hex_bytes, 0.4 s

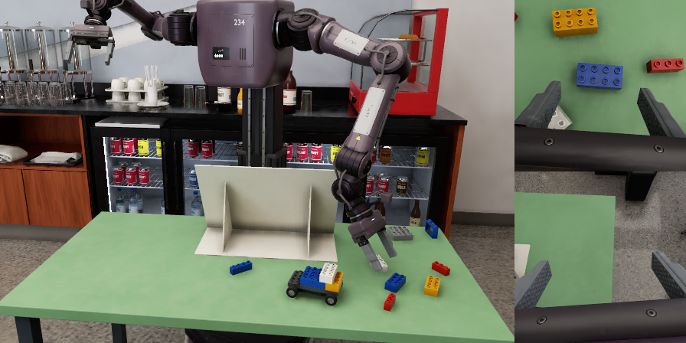R -529 87 1462, -1 75 -66, -100 -4 -2, 110. L 338 566 1068, 45 82 -35, -62 1 -79, 83. Base. Camera 633, 0 29 96, 100 -1 0

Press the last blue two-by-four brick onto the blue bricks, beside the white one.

8008008008008008000008047FA8438008008003E2800800800
